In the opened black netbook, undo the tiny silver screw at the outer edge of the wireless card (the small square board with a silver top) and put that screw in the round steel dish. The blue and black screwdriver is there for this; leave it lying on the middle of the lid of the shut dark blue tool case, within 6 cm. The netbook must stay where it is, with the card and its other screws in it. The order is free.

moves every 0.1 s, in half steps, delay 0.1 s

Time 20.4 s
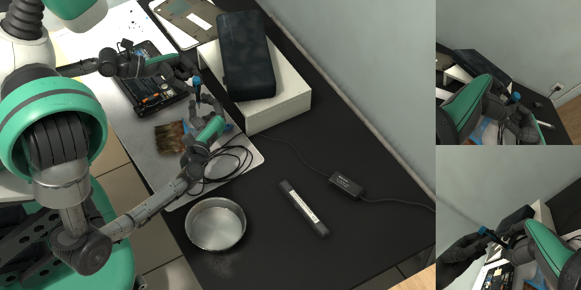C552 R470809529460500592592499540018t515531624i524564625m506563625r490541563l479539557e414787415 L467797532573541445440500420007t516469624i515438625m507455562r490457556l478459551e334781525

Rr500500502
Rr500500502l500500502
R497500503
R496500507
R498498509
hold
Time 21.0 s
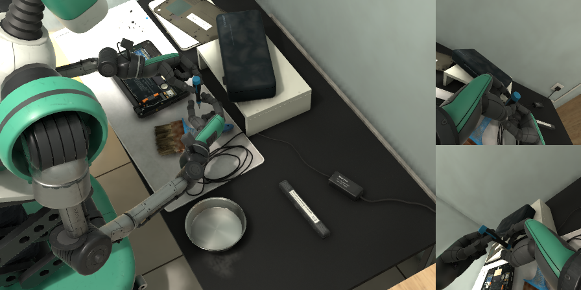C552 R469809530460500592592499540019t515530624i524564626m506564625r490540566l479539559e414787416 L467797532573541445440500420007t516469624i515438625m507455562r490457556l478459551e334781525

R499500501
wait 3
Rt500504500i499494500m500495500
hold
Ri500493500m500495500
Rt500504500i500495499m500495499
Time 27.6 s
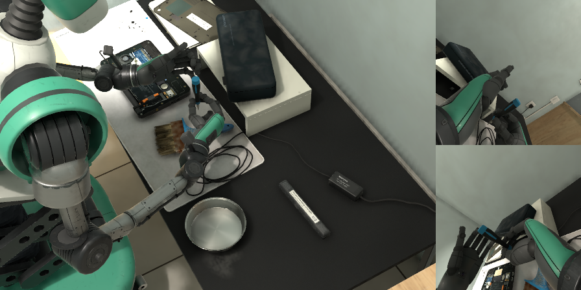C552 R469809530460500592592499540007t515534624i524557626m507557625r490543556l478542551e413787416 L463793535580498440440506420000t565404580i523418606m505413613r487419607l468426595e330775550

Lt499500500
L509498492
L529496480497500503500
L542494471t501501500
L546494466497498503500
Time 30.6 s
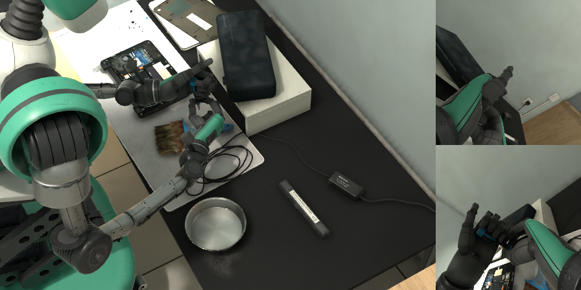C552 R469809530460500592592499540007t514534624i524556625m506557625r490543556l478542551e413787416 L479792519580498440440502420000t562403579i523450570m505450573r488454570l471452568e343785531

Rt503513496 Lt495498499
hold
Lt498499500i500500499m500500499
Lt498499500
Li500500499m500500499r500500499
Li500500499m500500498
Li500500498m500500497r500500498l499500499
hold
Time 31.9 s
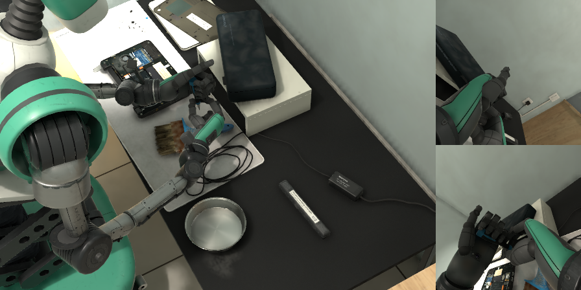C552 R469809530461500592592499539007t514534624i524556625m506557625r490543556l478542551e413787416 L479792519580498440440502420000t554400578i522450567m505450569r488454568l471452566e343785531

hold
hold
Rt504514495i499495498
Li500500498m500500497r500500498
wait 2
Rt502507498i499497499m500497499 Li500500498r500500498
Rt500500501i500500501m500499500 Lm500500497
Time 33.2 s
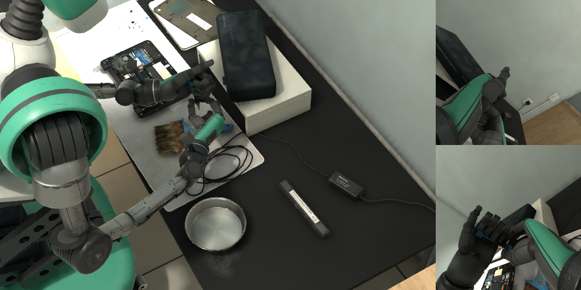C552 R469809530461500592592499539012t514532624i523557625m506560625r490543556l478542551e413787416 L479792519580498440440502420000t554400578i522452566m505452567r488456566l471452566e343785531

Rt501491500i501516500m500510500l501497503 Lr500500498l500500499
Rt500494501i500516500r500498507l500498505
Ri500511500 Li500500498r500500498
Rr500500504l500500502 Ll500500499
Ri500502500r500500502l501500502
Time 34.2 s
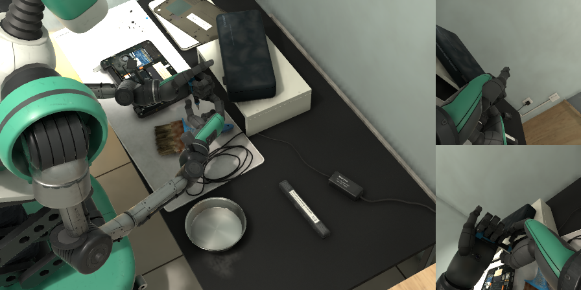C552 R469809530461500592592499539034t515523625i524573626m506570625r490540566l479539559e414787416 L479792519580498440440502420000t554400578i522453565m505453566r488457565l471453564e343785531

Ri500495500
Ri500495499 Ll500500499e500500508
Le502500515
Li500499497m500499497r500500497e501498523
Ri500497499 Ll500500499e503498527
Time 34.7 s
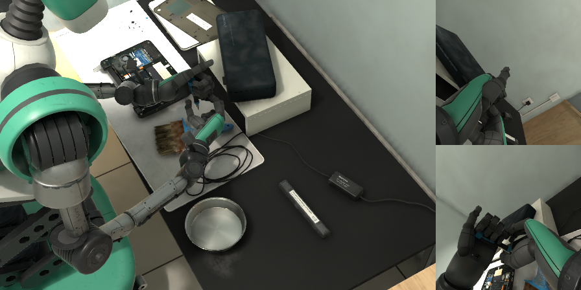C552 R469809530460500592592499540032t515523625i524570625m506570625r490540566l479539559e414787416 L479792519580499440440502420000t554400578i523453565m505454567r488457565l471453564e343785533

Le503498532
Li500499497m500499497e506496538
Ri500499500 L499496504r500500498l500500499e505494545
L487490523m500499497e493486550
L474488547500498500500i500499497m500499497r500500498e477480549
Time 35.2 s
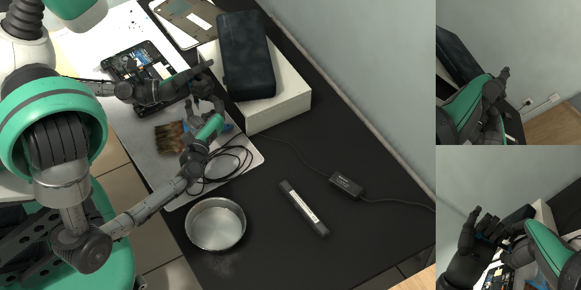C552 R469809530460500592592499540031t515523625i524569625m506570625r490540566l479539559e414787416 L478792520580499440440502420000t554400578i523454564m505454566r488458564l471454563e343783542

Ri500501500 L466494571499490501500e464478535
Ri500502501 L462506584496482504500i500499498
L464522591495470506500i500499498
Ri500501500 L467534591496460507500i500499500m500499500r500499500
L468542590495458509500
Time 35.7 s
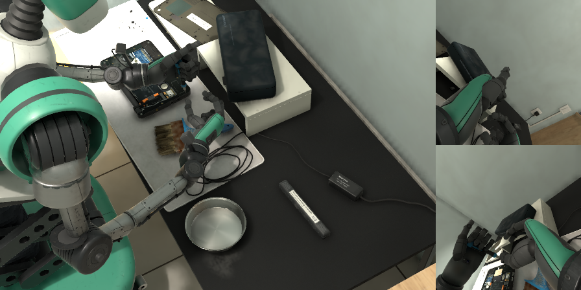C552 R469809530460500592592499540032t515523625i524570626m506570625r490540566l479539559e414787416 L470794542589500455455498411000t554400578i523454563m505454565r488458563l471454563e333780540

R500498500498502496500 L469540585495458509500
R500500500491506486500 L474538576495462509500
R499500501483510474500 L478538564496468507500i500499496m500499496r500500497
R497500503474512463500 L486540546496476504500
R497500506469516456500 L492544527497486503500
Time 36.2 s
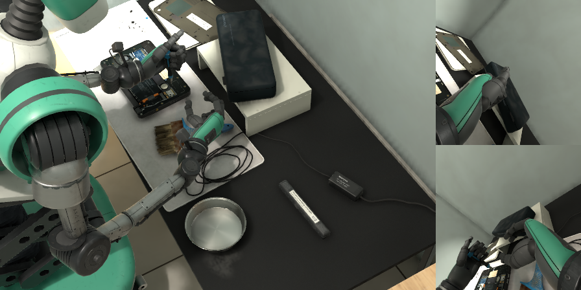C552 R469809531466513593593490535032t515523625i524570625m506570625r490540566l479539559e413787413 L463805563599506485486492401000t554400578i523454563m505454565r488459563l471454563e334782528

R496500507468518452500e549488455 L498540511i500499499m500499499r500499500
R493498510466518451500e607478443 L499534504i500499500m500499500
R495504506465518452500e612476458 L500518500500498500500i500499498m500499497r500499498
R497506503468518455500e567486488
R495506506472516459500
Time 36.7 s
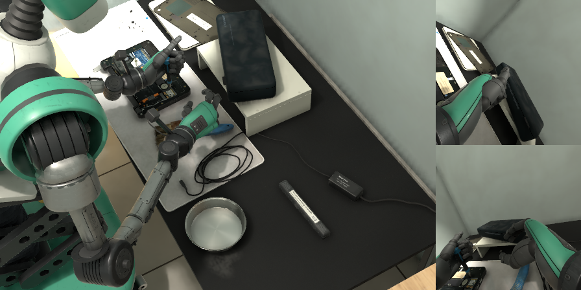C552 R469812532495551586587460529032t515523625i524570625m506570625r490540566l479539559e432782404 L463813565599506490490491401000t554400578i523455563m505455565r488459563l471454563e336782531

R495502506474514463500
R495502506477512469500 L500500500
R496502504482510473500
R497502506485508478500
R496502504489506485500
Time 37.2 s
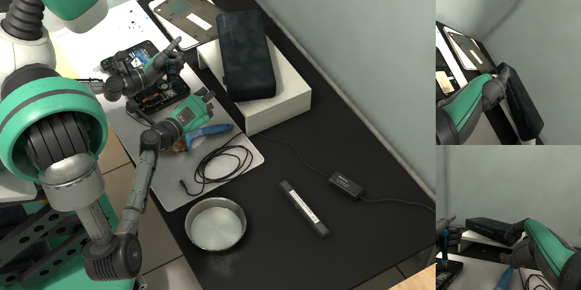C552 R469813533522565572575441530032t515523625i524570625m506570625r490540566l479539559e430784408 L463813565599506490491491401000t554400578i523455563m505455565r488459563l471454563e336782531

R499500501494504492500
hold
hold
hold
hold
R500500500 L500498494501514501500
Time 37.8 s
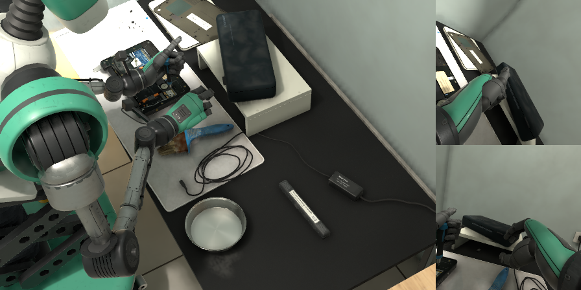C552 R469814533527567569573439531032t515523625i524570625m506570625r490540566l479539559e430784409 L463813565599506490491491401000t554400578i523455563m505455565r488459563l471454563e336782531

L498498487501530501500
L496498480500546500500i500499500m500499500r500499500
L494498473500554500500
L490500472501560501500
L486500474501562501500
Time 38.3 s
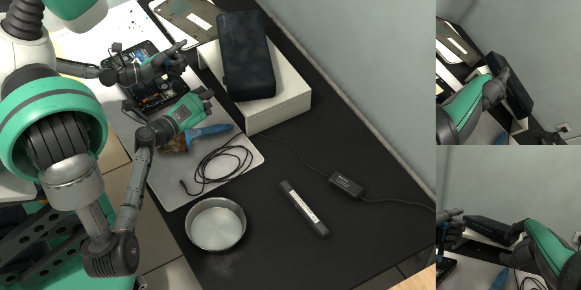C552 R469814533527567569573439530032t515523625i524570625m506570625r490540566l479539559e430784409 L461813558587507452452492413000t554400578i522455564m505455566r488459563l471454563e334771562

L480500480499564501500
L478500483499564501500i500499496m500499495r500499496
L476502484501562501500
L476502484501558501500
L478500488500554500500r500499497
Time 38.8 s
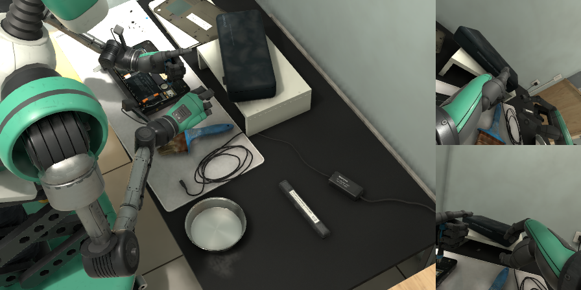C552 R469814533527567569573439530032t515523625i524570625m506570625r490540566l479539559e430784409 L454813552549507413414491450000t554400578i522456562m505456564r488459562l471454563e348754586

L480500490500550500500i500499497
L482500490500542500500
L485500492500536500500
L488500495500528500500r500499498
L491500498501522501500i500499500m500499500r500499500
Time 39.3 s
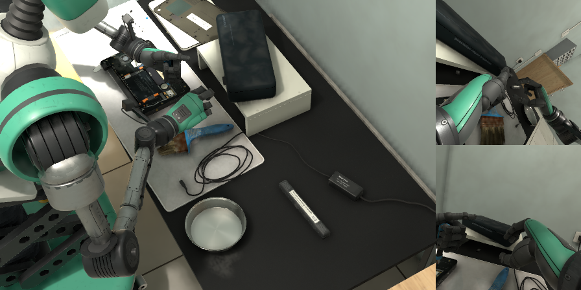C552 R469814533527567569573439530032t515523625i524570625m506570625r490540566l479539559e430784409 L448814550516507402402491483000t554400578i522456561m505456564r488460561l471454563e357752589

Li500499498m500499497r500499498
L499498499501504499500
hold
L500498500
hold
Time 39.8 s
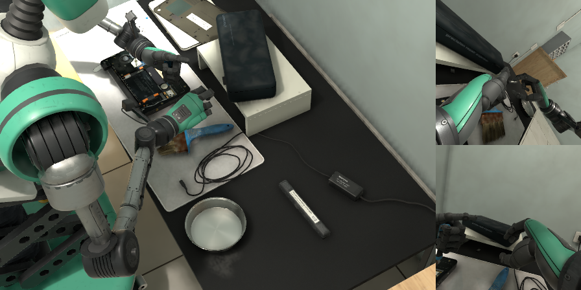C552 R469814533527567569573439530032t515523625i524570625m506570625r490540566l479539559e430784409 L447814549511507401401491489000t554400578i522456561m505456563r489460561l471454563e359752589

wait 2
L497508495500502497500
L494516492500502494500
L495518490500500494500
L495514493500500494500
L497508495501500496500
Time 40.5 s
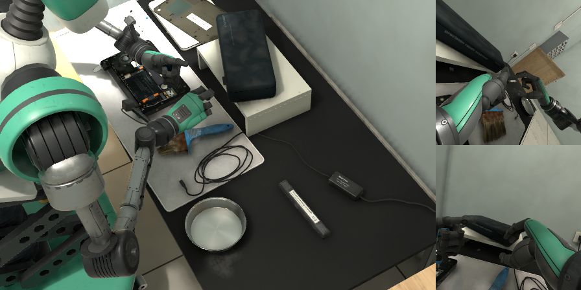C552 R469814533527567569573439531032t515523625i524570625m506570625r490540566l479539559e430784409 L446817548510507401401495489000t554400578i522456561m505456563r489460561l471454563e360755588

hold
hold
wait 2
L499500501
L500502503
L499504504
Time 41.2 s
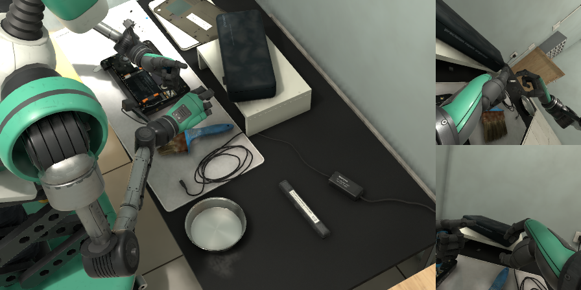C552 R469814533527567569573439530032t515523625i524570625m506570625r490540566l479539559e430784409 L446818548510507401401496489000t554400578i522456561m505456563r489460561l471454563e360755587

L500504506
hold
L501502501
L501502501
L500502503
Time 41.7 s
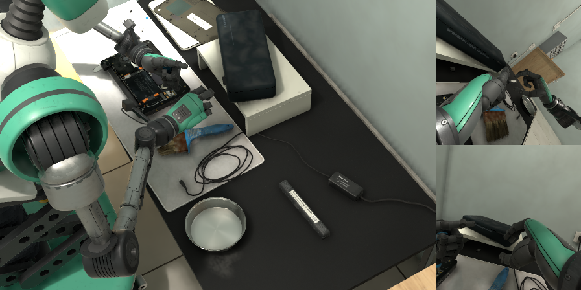C552 R469814533527567569573439530032t515523625i524570625m506570625r490540566l479539559e430784409 L446819549510507401401496489000t554400578i522456561m505456563r489460561l471454563e361756587

L500500503
L500500503
L501500501
L501502501
hold
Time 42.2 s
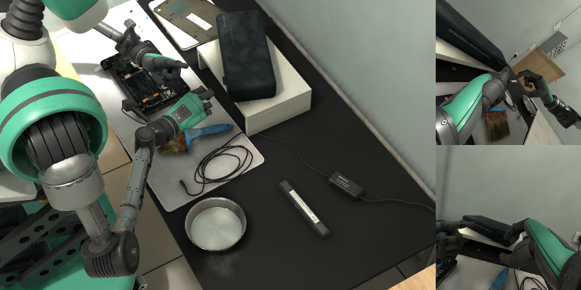C552 R469814533527567569573439530032t515523625i524570625m506570625r490540566l479539559e430784409 L446819549510507401401496489000t554400578i522456561m505456563r489460561l471454563e362756587

L500502503
hold
L500502503
hold
L500498500
L499498499i500499500m500499500r500499500
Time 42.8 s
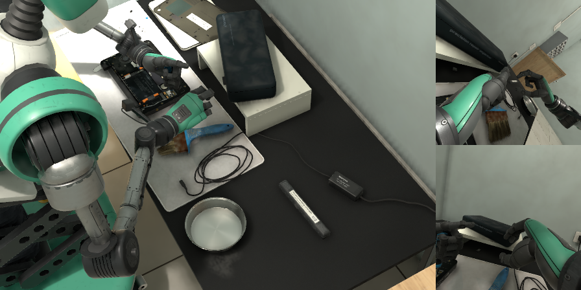C552 R469814533527567569573439530032t515523625i524570625m506570625r490540566l479539559e430784409 L446820550510507401401496489000t554400578i522456561m505456563r489460561l471454563e362757586

Li500499498m500498497r500499498
Li500498497
L500500500
hold
hold
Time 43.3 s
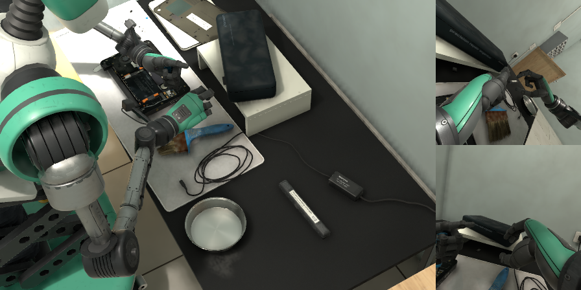C552 R469814533527567569573439530032t515523625i524570625m506570625r490540566l479539559e430784409 L446820550510507401401496489000t554400578i522456561m505456563r489460561l471454563e362757586

hold
L500498500
L500496500
L499496499
hold
L500498497
hold
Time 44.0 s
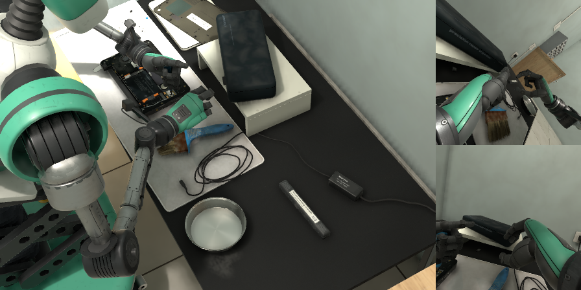C552 R469814533527567569573439530032t515523625i524570625m506570625r490540566l479539559e430784409 L446819549510507401401496489000t554400578i522456561m505456563r489460561l471454563e361756587

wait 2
L500500500
L500502500
hold
L500504500
L500504500
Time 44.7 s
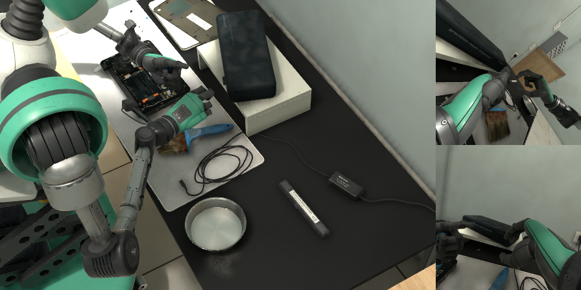C552 R469814533527567569573439530032t515523625i524570625m506570625r490540566l479539559e430784409 L446820549510507401401496489000t554400578i522456561m505456563r489460561l471454563e362757586

L499504499
Li500499500m500499500r500499500
hold
L499504501
hold
L499502501i500498496m500498495r499499496
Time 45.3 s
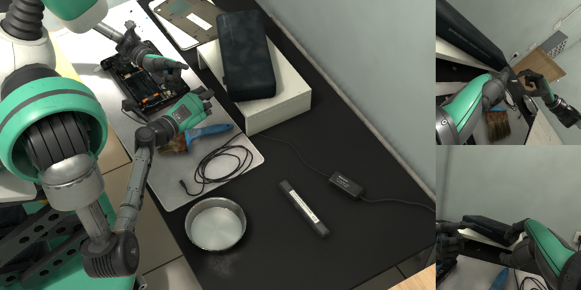C552 R469814533527567569573439530032t515523625i524570625m506570625r490540566l479539559e430784409 L446820549510508401401496489000t554400578i522456562m505456565r489460562l471454563e362757586

hold
hold
L500504500
L499508499r500499497
L499512499t502501500
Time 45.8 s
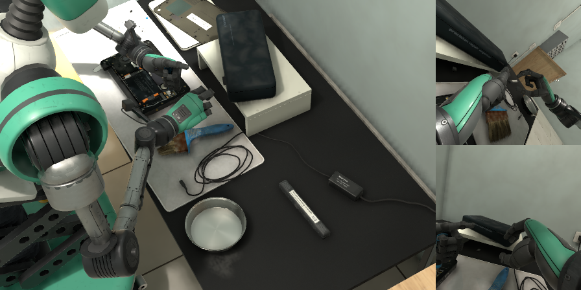C552 R469814533527567569573439530032t515523625i524570625m506570625r490540566l479539559e430784409 L446820549510508401401496489000t554400578i522456561m505456563r488461560l471454563e362757586

L497512500t505502501
Lt507503501
L496512502t508504501
L496514502
hold
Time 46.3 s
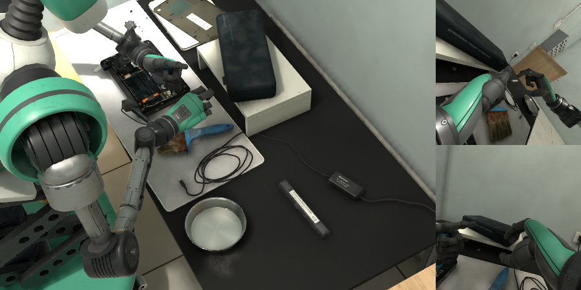C552 R469814533527567569573439530032t515523625i524570625m506570625r490540566l479539559e430784409 L447821549510509401401497489000t562403579i522456561m505457563r488461560l471454563e362757586

hold
hold
L500512503493492502500
L509512502493476502500
L512514505493466502500
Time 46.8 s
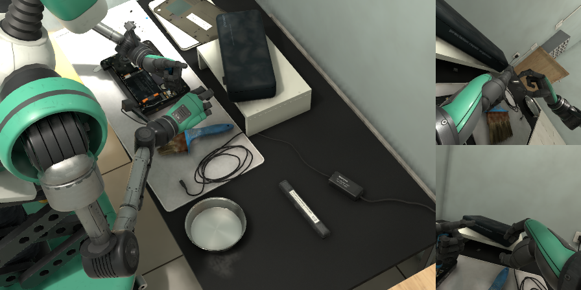C552 R469814533527567569573439530032t515523625i524570625m506570625r490540566l479539559e430784409 L448821549518510402402497482000t564405579i522456561m505457563r488461560l471454563e360757586

L515514508493462502500r500498497
L515514508493460502500
L512514508493460499500i500498497
L510514509493460499500r500498497
L512514511493460499500
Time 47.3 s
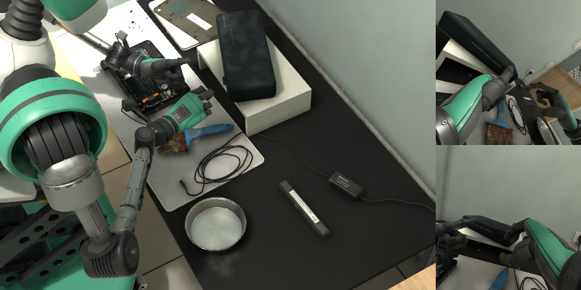C552 R469813533527567569573439530032t515523625i524570625m506570625r490540566l479539559e430784409 L454821551550510414413497450000t564405579i523457560m505457562r488462559l471454563e350759583

L512516511493460499500i500498497m500498496
L511516512493460499500
L508516512493460499500r499498497l500500499
L506516514493460499500i500498497
L508516515493460499500m500497496
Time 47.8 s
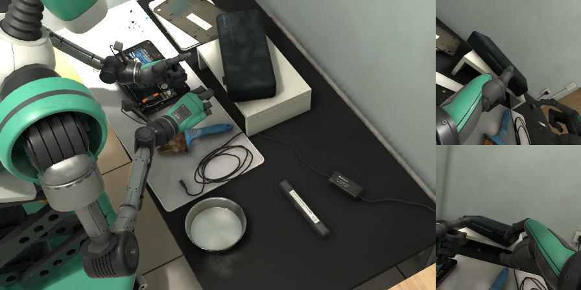C552 R469813533527567569573439530032t515523625i524570625m506570625r490540566l479539559e430784409 L459821555576510435435497424000t564405579i523458559m506458561r488463558l471454562e341767572

L507518517494458497500r500498497
L505518515494458497500
L502518515494460497500t499499500
L502518515494460497500t497498500m499497496r500498497
L499518516496460496500t499499500
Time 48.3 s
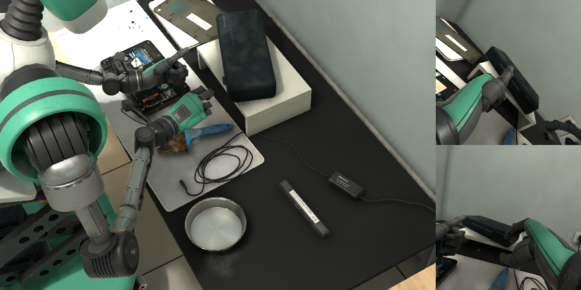C552 R469813533527567569573439530032t515523625i524570625m506570625r490540566l479539559e430784409 L463821560593510465465497406000t564404580i523458559m506459561r488463557l471454562e336779549

L498518517496458496500t501500500
L500518518496458496500t501500500
L498518514496468496500
L496518504
L494518500497494495500
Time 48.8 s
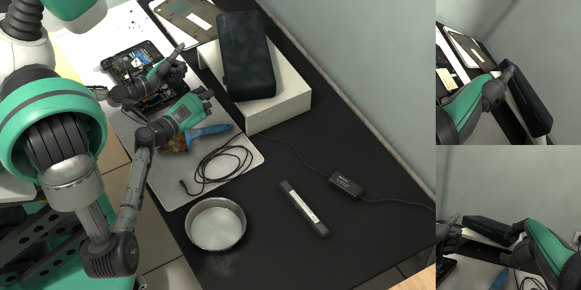C552 R469813533527567569573439530032t515523625i524570625m506570625r490540566l479539559e430784409 L464821565599511492492496400000t566405580i523458559m505459561r489463557l471454562e340784527

hold
hold
L494514495497508495500
L494508486497524495500
L492504482498534493500
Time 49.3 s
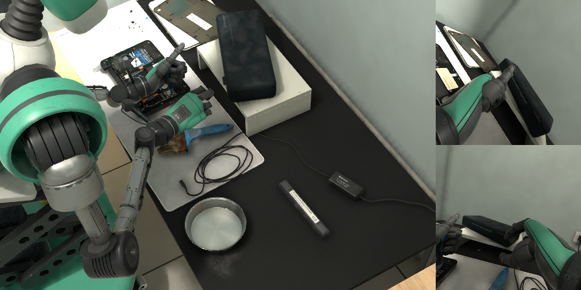C552 R469813533527567569573439530032t515523625i524570625m506570625r490540566l479539559e430785409 L464820564598510485485495401000t566405580i523458559m505459561r489463556l471454562e338783532

L492504479500540494500
L490502481498542496500i500497497l500500499
L489502482497542497500
L489504482499542499500
L488504484499542499500r500498497
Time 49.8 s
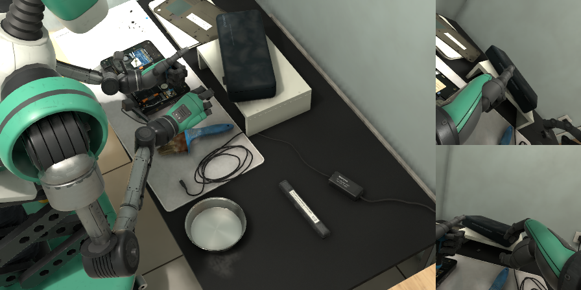C552 R469813533527567569573439530032t515523625i524570625m506570625r490540566l479539559e430785409 L461820557586508450451496413000t566405580i523458559m505459561r488463556l471454562e337774561

L484504485499540499500
L481504485499542499500
L482506484500542500500
L484506488499542501500
L481504491497542500500
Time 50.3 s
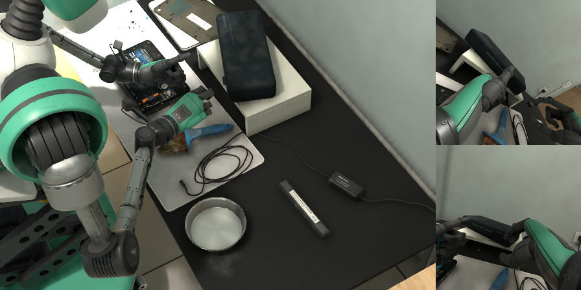C552 R469813533527567569573439530032t515523625i524570625m506570625r490540566l479539559e430784409 L456820552563508423423496437000t566405580i523458559m505459561r488463556l471454562e346762579

L478504491497542500500
L478506491500542500500
L478506491500542500500
L478504494499544501500
L477504496499544501500
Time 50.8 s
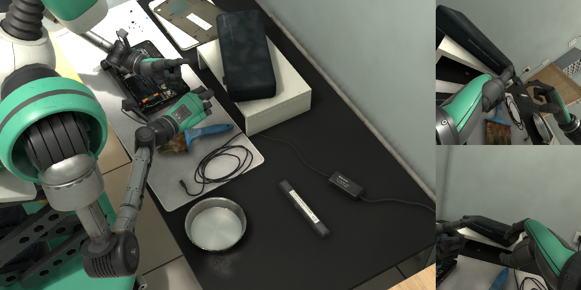C552 R469813533527567569573439530032t515523625i524570625m506570625r490540566l479539559e430784409 L450820549530508405405496469000t566405580i523458559m505459561r488463556l471454562e356758585

L477504498497542500500
L479504500499542501500
L483504501499534501500
hold
L493506502500506500500
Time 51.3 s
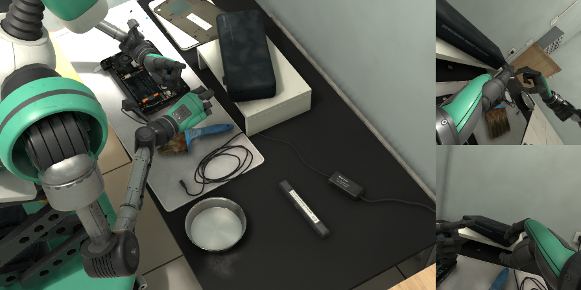C552 R469814533527567569573439530032t515523625i524570625m506570625r490540566l479539559e430784409 L445820549502507400400496498000t566405580i523458559m505459561r488463556l471454562e365757586

L494506500
hold
L497506500
L497510500
L501512499499492501500
L510514501497476503500
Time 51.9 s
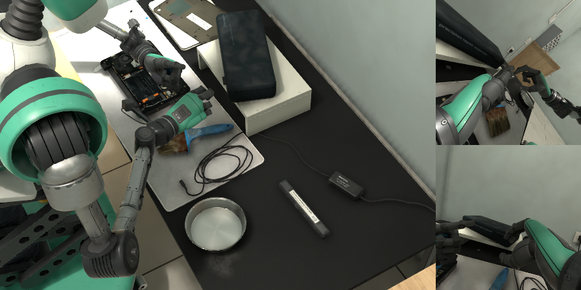C552 R469813533527567569573439530032t515523625i524570625m506570625r490540566l479539559e430784409 L445821549503508400400497497000t566405580i523458559m505459561r488463556l471454562e364758586

L513512504496464502500
L516514503496458502500
L516514506496458502500
L517514508495458503500
L515514511493458502500
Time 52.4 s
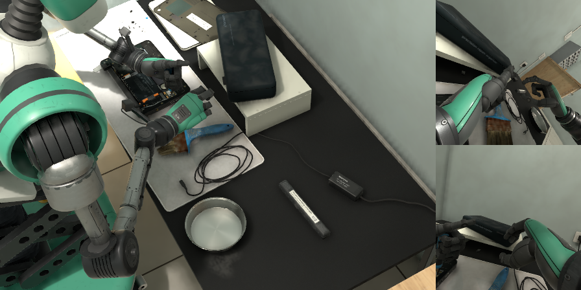C552 R469813533527567569573439530032t515523625i524570625m506570625r490540566l479539559e430784409 L452821549537510407407497463000t566405580i523458559m505459561r489463556l471454562e354758584

L513516509494458500500
L512516511494458500500
L512514513493456499500
L512516516493456499500
L511516515493456499500
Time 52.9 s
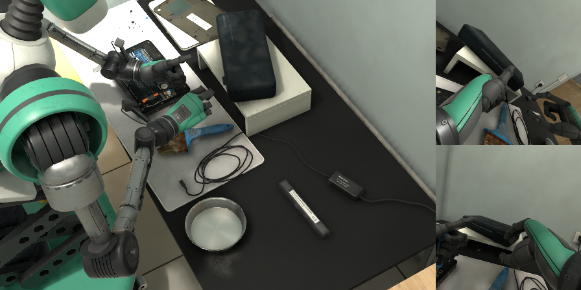C552 R469813533527567569573439530032t515523625i524570625m506570625r490540566l479539559e430784409 L458821553568510427427497432000t566405580i523458559m505459560r489463556l471454562e344765576

L508516515493458499500
L505518515494458497500
L507518517494456497500
L504518517494456497500
L502518518494456497500
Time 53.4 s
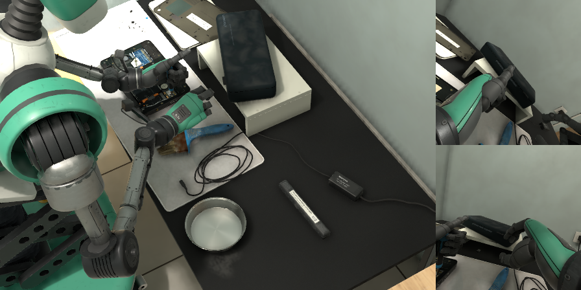C552 R469813533527567569573439530032t515523625i524570625m506570625r490540566l479539559e430784409 L462821558589510456456497410000t566405580i523459559m505459560r489463556l471454562e336777555

L502518518494456497500
L501518517496456496500
L500518518496456496500
L498518514496466496500
L496518507494482495500
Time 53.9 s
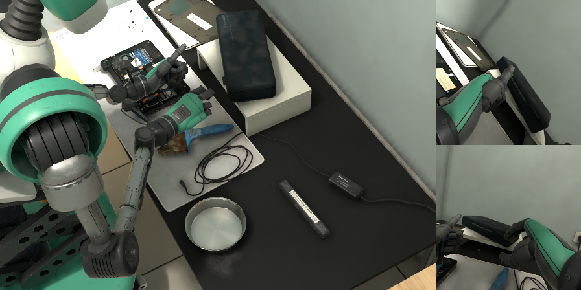C552 R469813533527567569573439530032t515523625i524570625m506570625r490540566l479539559e430784409 L464821565599511490490497401000t566405580i523459559m505459560r489463556l471454562e340784526

hold
hold
L494518497497498495500
L494514495497506495500
L495508488497522495500
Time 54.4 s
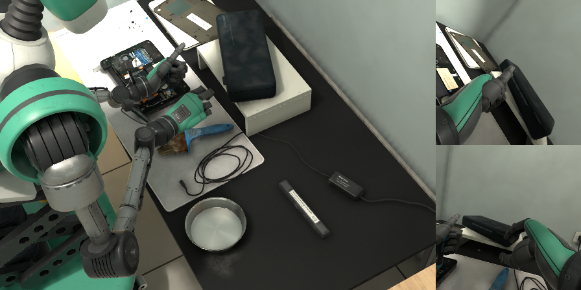C552 R469813533527567569573439530032t515523625i524570625m506570625r490540566l479539559e430784409 L464821565599511490491496401000t566405580i523459559m505459561r489463556l471454562e340784525

L492504479498536493500
L490502478498540493500
L489502479497542495500
L490504481497542497500l500500499
L489504479499542499500
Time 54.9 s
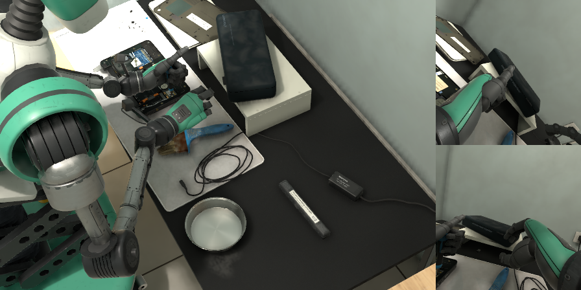C552 R469813533527567569573439530032t515523625i524570625m506570625r490540566l479539559e430785409 L462820558590509457457496410000t566405580i523459559m505459561r488463556l471454561e336777554

L486504482499540499500
L484502485497540497500
L485504484497542500500
L482504487497542500500
L481504488497542500500
